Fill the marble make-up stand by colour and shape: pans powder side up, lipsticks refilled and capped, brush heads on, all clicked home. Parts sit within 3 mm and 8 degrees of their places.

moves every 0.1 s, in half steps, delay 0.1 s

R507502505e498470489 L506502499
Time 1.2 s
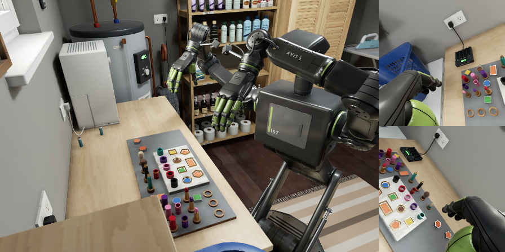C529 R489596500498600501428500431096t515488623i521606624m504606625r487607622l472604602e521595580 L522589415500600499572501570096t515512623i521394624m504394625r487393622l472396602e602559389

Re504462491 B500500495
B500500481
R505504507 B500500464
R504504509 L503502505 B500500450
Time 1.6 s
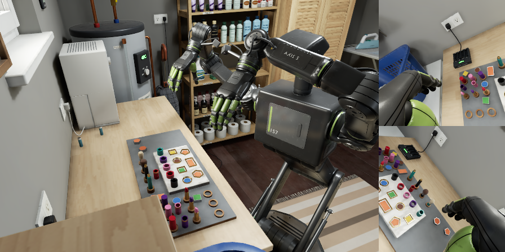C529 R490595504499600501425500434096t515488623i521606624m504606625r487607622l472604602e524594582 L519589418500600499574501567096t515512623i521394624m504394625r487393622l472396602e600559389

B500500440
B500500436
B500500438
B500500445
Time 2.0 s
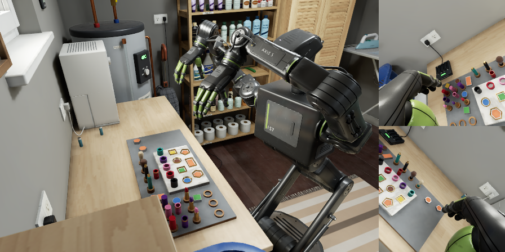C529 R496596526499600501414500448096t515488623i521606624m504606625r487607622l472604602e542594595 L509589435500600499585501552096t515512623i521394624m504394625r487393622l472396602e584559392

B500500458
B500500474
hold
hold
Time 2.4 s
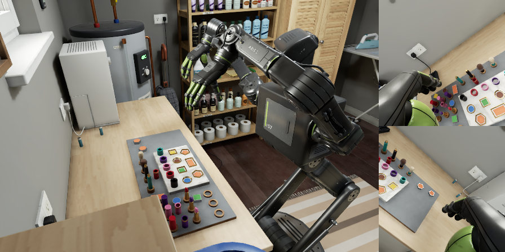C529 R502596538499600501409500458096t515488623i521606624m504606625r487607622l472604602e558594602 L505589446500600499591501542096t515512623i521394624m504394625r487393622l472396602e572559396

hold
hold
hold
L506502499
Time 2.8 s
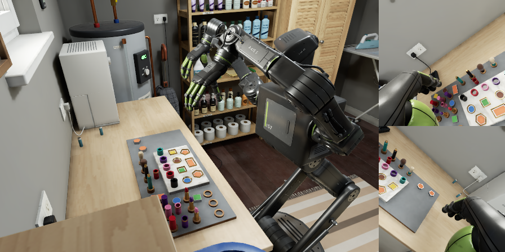C529 R502596537499600501409500458096t515488623i521606624m504606625r487607622l472604602e558594602 L505589446500600499590501543096t515512623i521394624m504394625r487393622l472396602e572559395

hold
Li501500500r500513502l500503502
L504502499500500500500i502500500m501500500r501546492l502524507
Lm502500500r502561468l506556494
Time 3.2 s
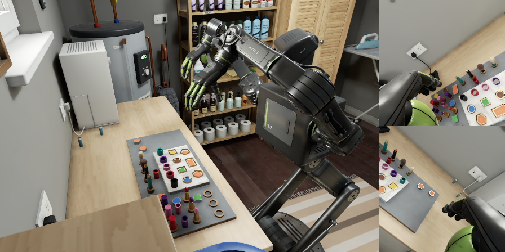C529 R502596537499600501409500458096t515488623i521606624m504606625r487607622l472604602e558594602 L505589445500600499590501543096t515512623i522395624m504394625r488400623l472397603e572559395

Li502500500r502551450l507562465
Lr501521456l504540454
Lr501505474l502511463
Ll501499487
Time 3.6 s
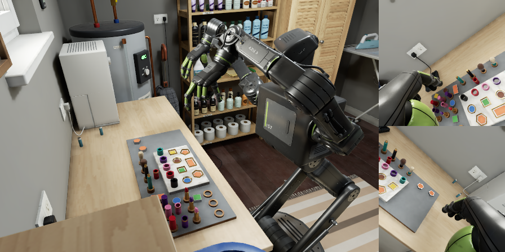C529 R502596538499600501409500458096t515488623i521606624m504606625r487607622l472604602e558594602 L505589445500600499590501543096t515512623i524395624m506394625r489459573l478463569e572559395

Lt500498501i500503501m500502500r501501496l501498494
L503508493500496500500t500488501i500515501m500512500r500500498
L500520480500492500500
L495534464502486500500t500486501i500511500m500512500
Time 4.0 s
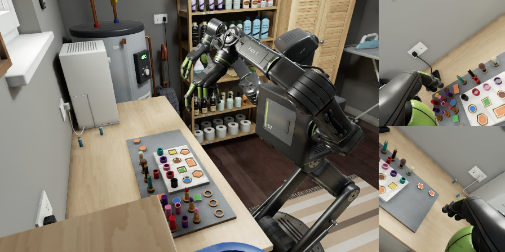C529 R502596538499600501409500458096t515488623i521606624m504606625r487607622l472604602e558594602 L504590444500600499589501545088t515505624i524404626m506401625r490460566l479461560e572559395

L491546449502482500500t500488500i500510500m500512500
L489554441500478500500t500487500i500511500m500512500
L487556438500476500500t500488500i500511500m500512500
L487556440500476500500t500489500i500511500m500512500
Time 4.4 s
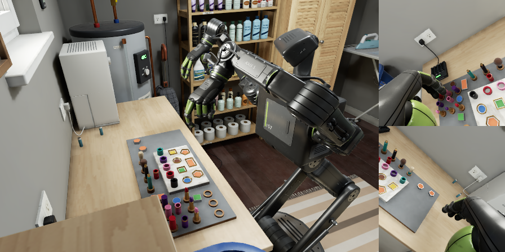C529 R502596537499600501409500458096t515488623i521606624m504606625r487607622l472604602e558594602 L501601432500600499582501557058t515490624i524418626m506415625r490460566l479461559e572564389

L487556440500476500500t500490500i500511500m500512500
L487556440500476500500t500491500i500506500m500507500e481538482
L489556439500478500500t500498500i500505500m500505500
L489556439500478502500t500497500m501503500
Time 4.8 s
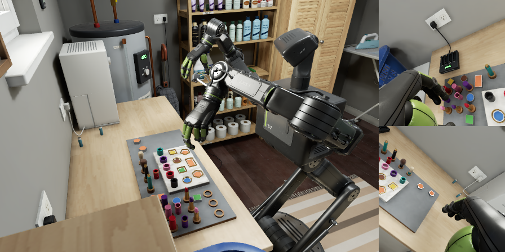C529 R502595537499600501409500458096t515488623i521606624m504606625r487607622l472604602e558594602 L497613419500600499570501571035t515478625i524429626m506428625r490460566l479461559e572570383

L487558438500476500500t500498499i500503499
L487556440500476500500t500499500i500501500
L487556440500476500500t500498500m500501500
L487556440500476500500i500499500
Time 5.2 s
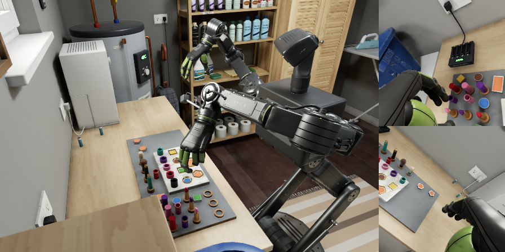C529 R502596537499600501409500458096t515488623i521606624m504606625r487607622l472604602e558594602 L494626405500600499556501583031t515477624i524432625m507430625r490460566l479461559e571576378

L487556438500476500500e473542501
L489556439502476502500
L489556441502474502500
L490554447500476500500
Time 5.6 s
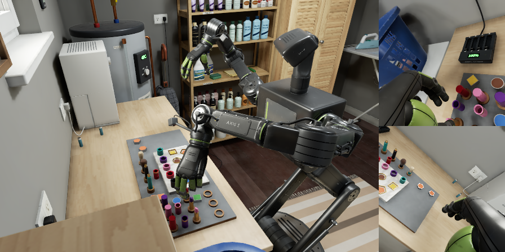C529 R502596537499600501409500458096t515488623i521606624m504606625r487607622l472604602e558594602 L490638391500600500540500592030t515476624i524431625m507431625r490460566l479461559e570583374

L492552458500482500500
L497544475500488500500
L502536490
L506522501500498500500
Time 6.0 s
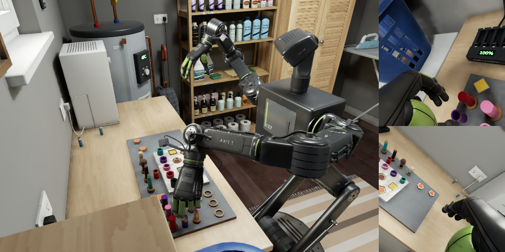C529 R502596537499600501409500458096t515488623i521606624m504606625r487607622l472604602e558594602 L488648383501600500528500596030t515476624i524431625m507431625r490460566l479461559e568589373

L506510501
hold
hold
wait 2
L508502502
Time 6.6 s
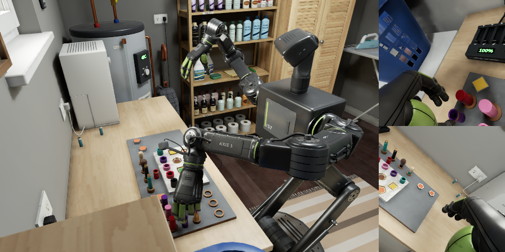C529 R502596537499600501409500458096t515488623i521606624m504606625r487607622l472604602e558594602 L488650383501600499528500596030t515476624i524431625m507431625r490460566l479461559e567591373

hold
hold
L507520503
L507536505t500495500i500504500m500505500e472530517
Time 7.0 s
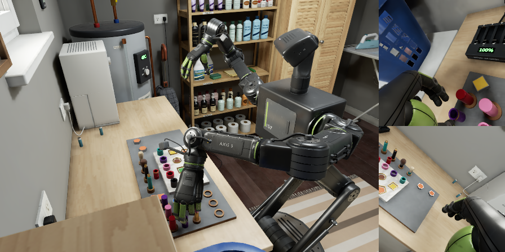C529 R502596537499600501409500458096t515488623i521606624m504606625r487607622l472604602e558594602 L488651383500600499528500596030t515476624i524431625m507431625r490460566l479461559e567591373

L506538503e470530519
L504530503t500495500i500504500m500505500e472528519
L506518501t500495500i500505500m500505500
Lm500505500
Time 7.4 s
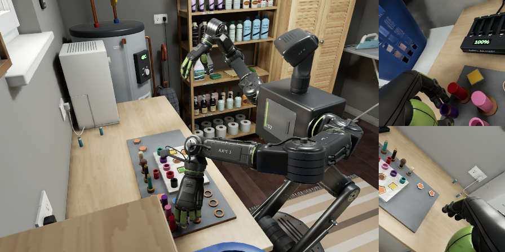C529 R502596537499600501409500458096t515488623i521606624m504606625r487607622l472604602e558594602 L488658384501600499528500596020t515471624i524435625m507436625r490460566l479461559e566593373

Lt500496500i500505500m500505500
Lt499500500i499500500m500506500
Lm500506500
Lt500496499i500503499m500501499
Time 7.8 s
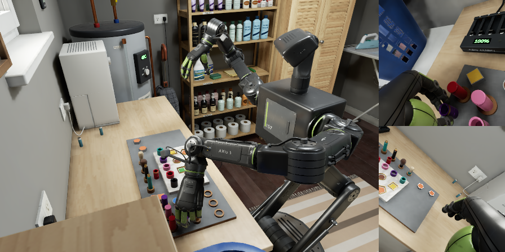C529 R502596537499600501409500458096t515488623i521606624m504606625r487607622l472604602e558594602 L488658384501600499528500596015t515469625i524437626m507442626r490460566l479461559e566593373

L504498501t501488497i500506499m499502498r500500498l500500499
L504478501500504502500r500500497l500500497
L503454505500510502500t501489497m500504498
L501440518500520500500t502489497i498507498m500505498r500500497
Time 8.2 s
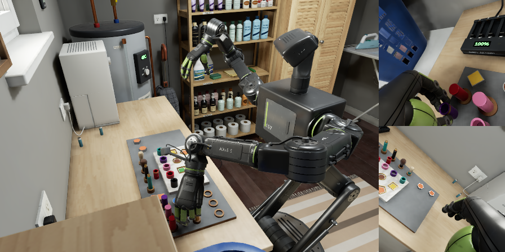C529 R502596537499600501409500458096t515488623i521606624m504606625r487607622l472604602e558594602 L488655384500600499530501595012t515467624i524438626m506442625r490460564l479460558e567593373

L497442534500528498500t502488496i498508497r500500497l501499498
L489460555500532500500t502487496i498509497m500506498l501499498
L482480572500536500500r500500497l501499498e462504537
L477494587500538500500i499509497l500500498e452508546
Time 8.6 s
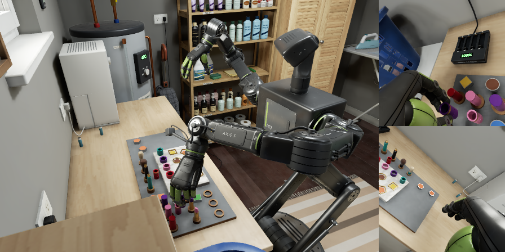C529 R502595537499600501409500458096t515488623i521606624m504606625r487607622l472604602e558594602 L485644393500600499550501587011t515467624i524438626m506443625r490460561l479460555e568588374

L475502597502536500500t501486495r500499497l500500498e447516551
L474504603502536500500l500500498e447522555
L474502603502538500500t502485495i498509497r500499498l500499498e448524557
L474500601500538500500m499506497r500499498e450526560
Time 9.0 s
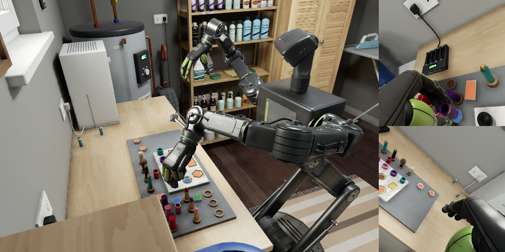C529 R502596538499600501409500458096t515488623i521606624m504606625r487607622l472604602e558594602 L479644415500600499572501569011t515467624i524439625m507443625r490459558l478459553e561586382

L475502599500536500500i498510497e451528562
L474502601502536500500r500499499l500499499e453530564
L475502599502536500500t502483495r500498499e455532567
L477502599502536500500i498511496m500506497e456540567
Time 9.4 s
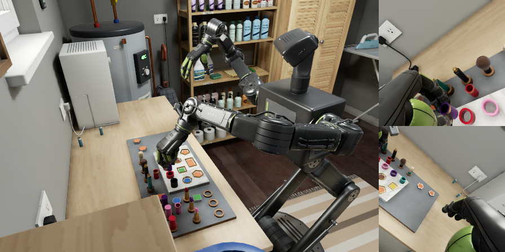C529 R502596538499600501409500458096t515488623i521606624m504606625r487607622l472604602e558594602 L472644437501600499589500546011t515467624i524438626m506443625r490458556l478458551e553587394

L477502595502536502500e457558563
L480504582502534502500e461570556
L485508564500528500500e467566553
L494520542500520500500e481548537
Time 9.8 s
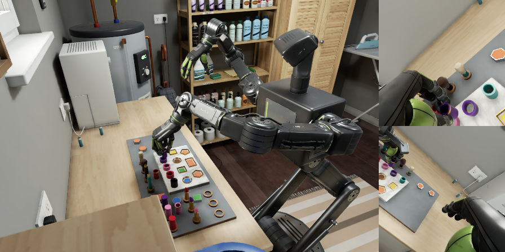C529 R502596538499600501409500458096t515488623i521606624m504606625r487607622l472604602e558594602 L465644456500600499598500521011t515467624i523439625m507443625r490457556l478458551e547594405

L500528522502512500500
L504518509
hold
hold
